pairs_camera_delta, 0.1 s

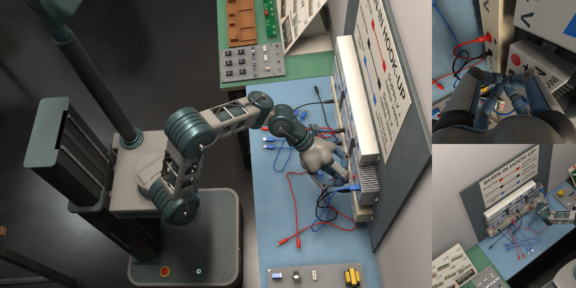R 362 100 1247, 72 62 32, 29 14 -95, 8, tips 0 -16 154, 8 0 151, 0 11 152, -11 0 153. Base. Camera 1377, -16 -47 -87

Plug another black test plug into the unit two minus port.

position x=+3 y=-1 z=-1 rotation rx=-0.3 ry=+0.5 rz=+0.8 grip=-8 thumb thumb_x=+0 thumb_y=+7 thumb_z=-4 index index_x=-6 index_y=+0 index_z=-4 middle middle_x=+0 middle_y=-9 middle_z=-5 ring ring_x=+11 ring_y=+0 ring_z=-7 | base forward=+0 left=+0 turn_left=+0.0
